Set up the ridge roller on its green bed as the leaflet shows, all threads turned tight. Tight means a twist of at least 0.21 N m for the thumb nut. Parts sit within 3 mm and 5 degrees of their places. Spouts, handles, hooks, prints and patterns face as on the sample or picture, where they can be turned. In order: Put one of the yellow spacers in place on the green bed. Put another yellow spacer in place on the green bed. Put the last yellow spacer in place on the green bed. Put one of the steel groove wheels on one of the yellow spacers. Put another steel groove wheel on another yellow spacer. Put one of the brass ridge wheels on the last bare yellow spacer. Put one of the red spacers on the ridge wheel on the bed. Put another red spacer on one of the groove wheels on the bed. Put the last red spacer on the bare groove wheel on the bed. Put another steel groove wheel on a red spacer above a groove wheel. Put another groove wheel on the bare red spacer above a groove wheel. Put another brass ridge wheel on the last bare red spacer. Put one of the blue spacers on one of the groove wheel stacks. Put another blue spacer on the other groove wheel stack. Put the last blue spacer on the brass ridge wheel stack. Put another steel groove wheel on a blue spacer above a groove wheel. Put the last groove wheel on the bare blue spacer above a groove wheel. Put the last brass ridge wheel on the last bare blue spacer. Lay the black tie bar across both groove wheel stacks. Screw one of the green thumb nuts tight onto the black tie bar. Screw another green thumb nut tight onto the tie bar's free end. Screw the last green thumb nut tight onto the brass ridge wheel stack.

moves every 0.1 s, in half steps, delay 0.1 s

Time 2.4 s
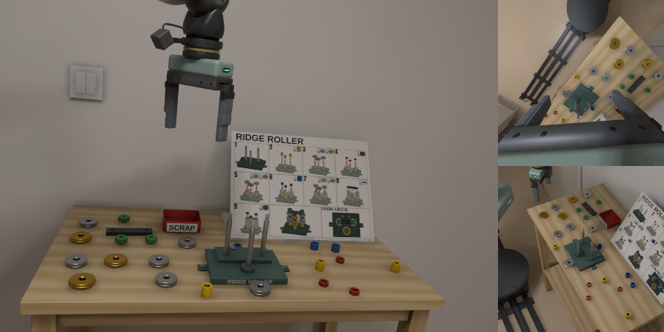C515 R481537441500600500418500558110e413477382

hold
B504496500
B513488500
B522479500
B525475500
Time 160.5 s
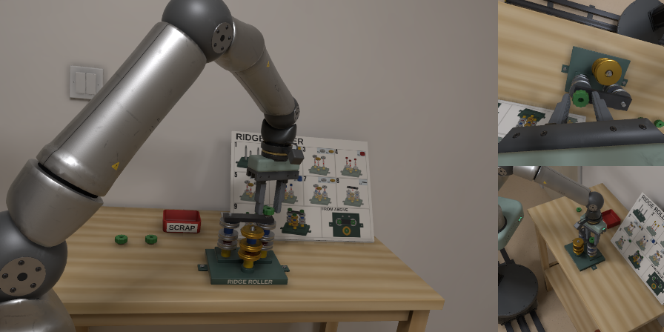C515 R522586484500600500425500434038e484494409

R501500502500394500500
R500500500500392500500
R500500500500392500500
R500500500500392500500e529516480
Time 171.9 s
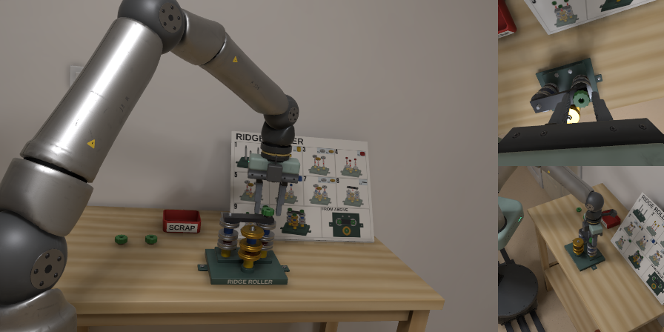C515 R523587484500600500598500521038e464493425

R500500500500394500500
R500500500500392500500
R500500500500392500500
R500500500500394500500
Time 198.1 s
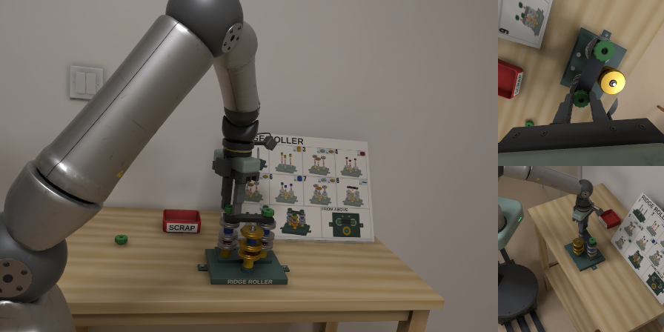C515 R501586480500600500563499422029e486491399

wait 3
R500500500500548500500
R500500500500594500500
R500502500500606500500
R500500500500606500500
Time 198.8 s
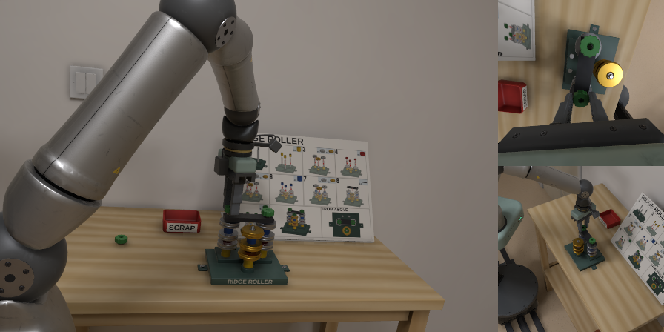C515 R501586480500600500522500402029e481489401

R500500500500608500500
R500500500500608500500e478492509
R500500500500608500500
R500500500500608500500
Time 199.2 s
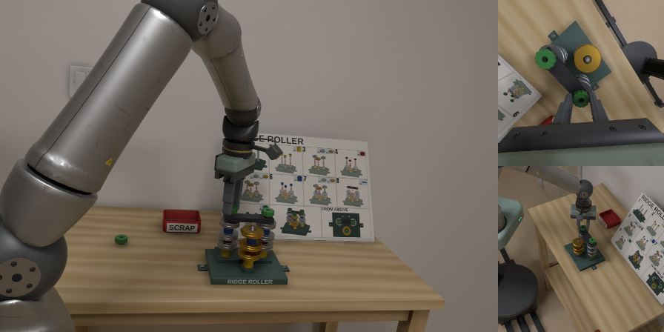C515 R501586480499600500443500418029e475487404

R500500500499608498500
R500500500500608500500
R500500500500606500500
R500500500500606500500
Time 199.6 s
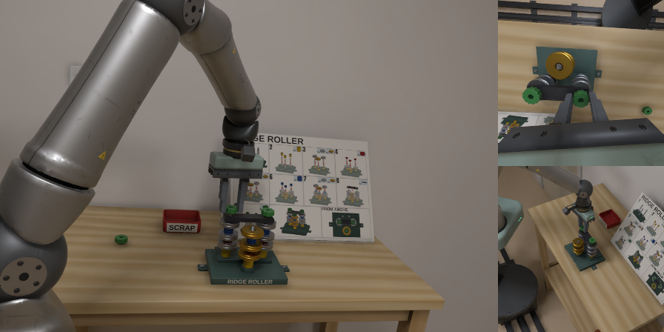C515 R501587480500600500401500488029e470486407

R500500500500608500500
R500500500500608500500
R500500500500608500500
R500500500500608500500
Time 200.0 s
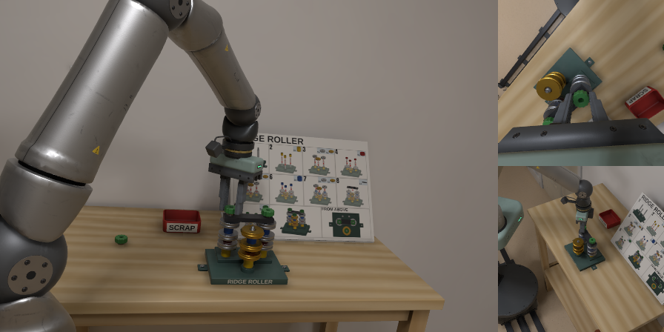C515 R501587480500600500424500565029e465485409

R500500500500608500500
R500500500500608500500
R500500500500608500500e490500507
R500500500500608500500
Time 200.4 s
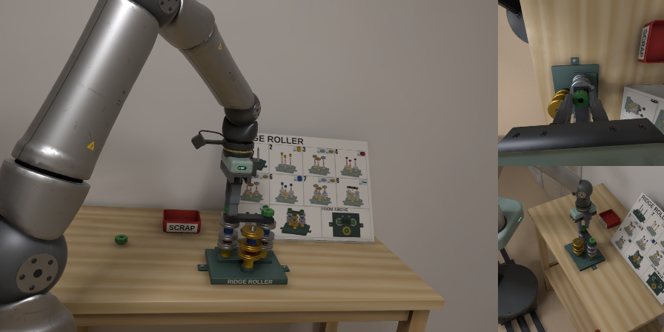C515 R501587480500600500497500600029e462484411

R500500500500608500500
R500500500500608500500
R500500500500608500500
R500500500500608500500
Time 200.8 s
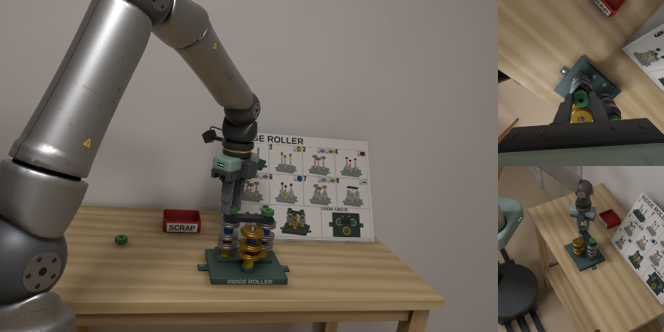C515 R501587480500600500572500569029e458484413

R500500500500606500500
R500500500500600500510
R500500500500562500509
R500500500500520500500
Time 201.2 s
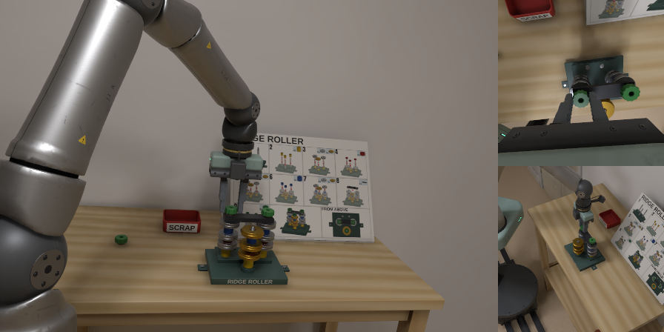C515 R501587480500600500600500498039e455485415

hold
hold
hold
R500502500500454500500
R500502500500408500500
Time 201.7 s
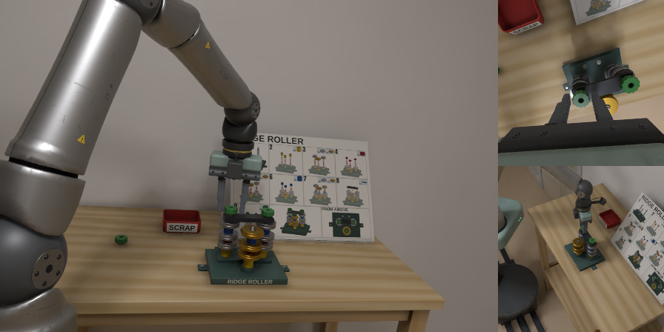C515 R501587480500600500600500502038e456485415

R500500500500394500500
R500498500500392500500
R500500500500392500500
R500500500500392500500e523500486
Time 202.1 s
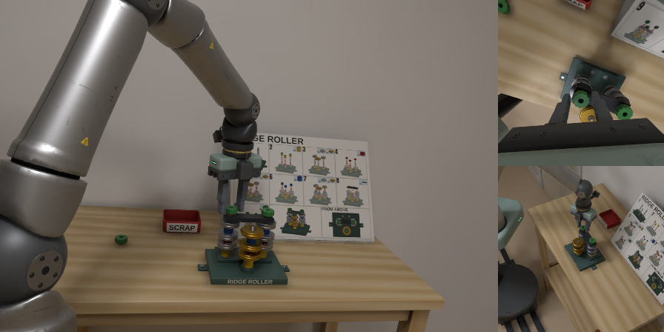C515 R501587480500600500567500574038e459484413

R500500500500392500500
R502500499500392500500
R500500500500392500500
R500500500500394500500
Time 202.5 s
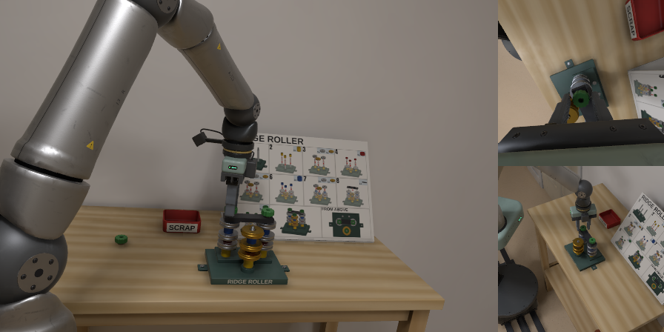C515 R501587480500600500489500599038e464485410

R500500500498394501500
R500500500498392501500
R500500500500392500500
R499500498500392500500
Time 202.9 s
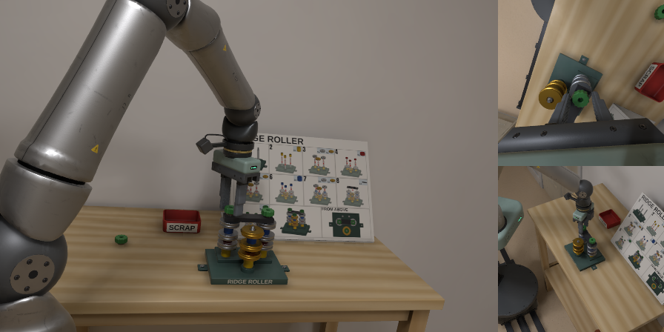C515 R501587480500600500419500559038e467485408

R500500500500392500500
R500500500500392500500
R500500500500394500500
R500500500500394500500e527508485
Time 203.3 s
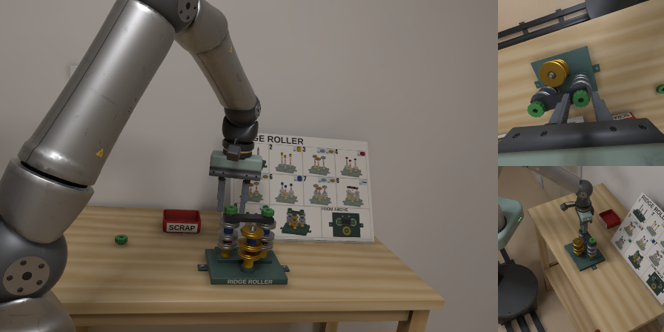C515 R501587480500600500402500480038e471486406

R500500500500392500500
R500500500500392500500
R498500501500392500500
R500502500500394500500
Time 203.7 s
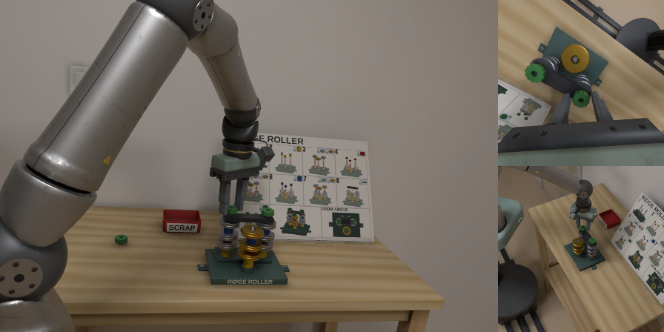C515 R501587480500600500449500414038e477488403

R500502500500394500500
R500500500500392500500
R500500500500392500500
R500500500500400500500
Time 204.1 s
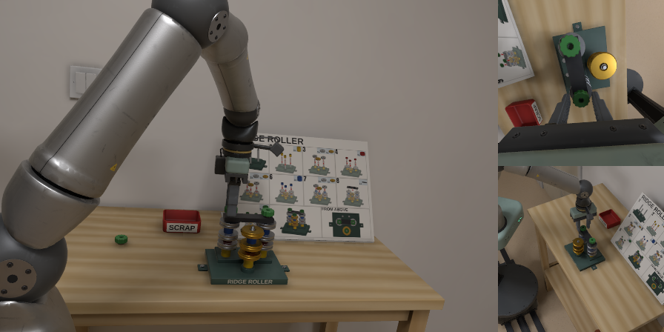C515 R501587480500600500530500405038e483490400

R500500500500440500500
R502500499500480500500
R500500500
R500500500500502500480
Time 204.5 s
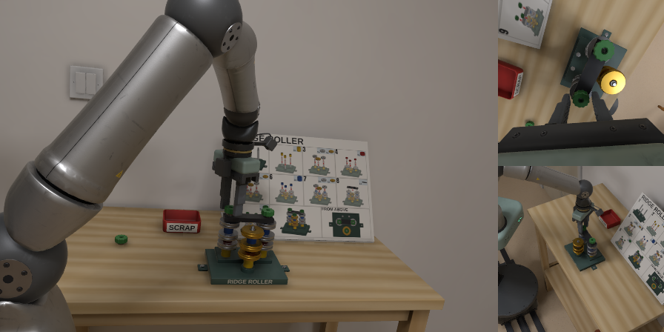C515 R501587480500600500563500423038e486491399

hold
hold
hold
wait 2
R500500500500546500500
